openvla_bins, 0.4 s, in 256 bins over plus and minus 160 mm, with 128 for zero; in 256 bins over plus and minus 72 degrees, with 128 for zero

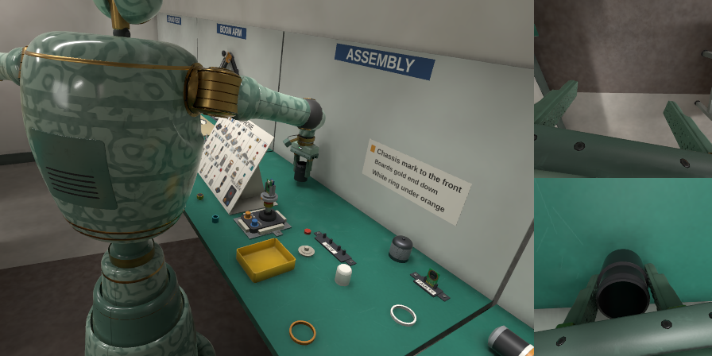R 141 -27 1368, -7 90 44, -64 -38 67, 54. L -662 -211 1329, -8 90 44, -98 0 -19, 110. Base. Camera 623, 8 -90 -44

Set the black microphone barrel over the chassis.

128 128 128 128 128 128 100 128 128 128 128 128 128 255 119 124 124
